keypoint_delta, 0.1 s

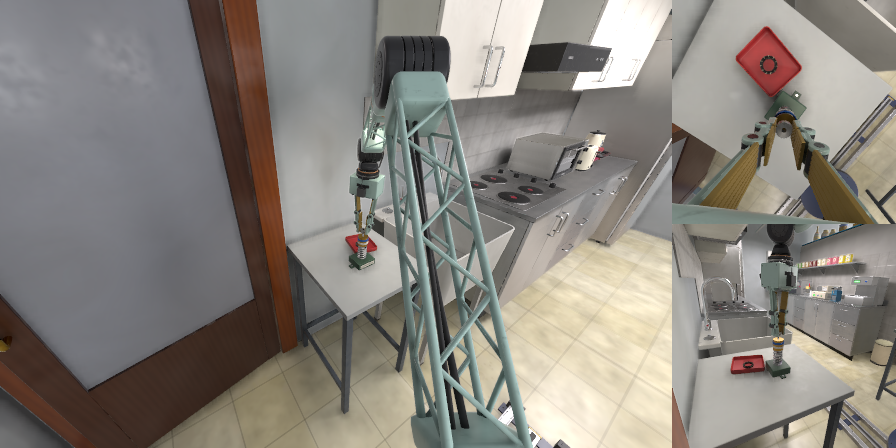R 120 585 967, -1 100 0, 87 1 -49, 27. Camera 780, 0 51 86, 100 0 0

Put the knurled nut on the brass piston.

R500502500507500496497499501
